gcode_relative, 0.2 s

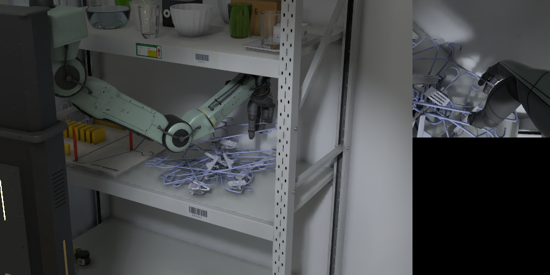R 719 -312 139, -7 6 -100, 99 10 -6, 66, tips 20 10 149, 31 102 149, 8 88 148, -13 51 68. Base. Camera -1274 -1101 901, 84 41 -35, 44 -90 -1

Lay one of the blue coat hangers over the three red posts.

G91 G1 X4.9 Y3.8 Z11.0 A0.3 B-2.2 C0.9 S51.3
